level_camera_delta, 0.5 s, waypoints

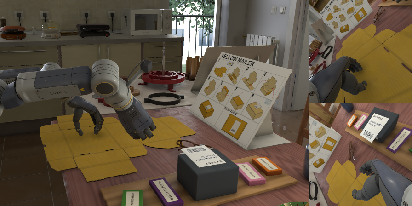R -34 328 916, 0 39 92, 60 74 -31, 62, tips 15 9 124, 21 86 126, 4 86 125, -12 87 121, -28 88 109. L -234 441 1077, -2 100 -1, -91 -2 -42, 38, tips 16 -26 123, 21 -77 125, 4 -81 125, -12 -87 122, -27 -89 109. Base. Camera 1219, 0 30 96, 100 -1 0

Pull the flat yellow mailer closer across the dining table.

R493527497476464491498t500502500i500498500m500499500r500498500l500498500 L493490576497501507520t499516501i500494500m500497500r500502500l500502500
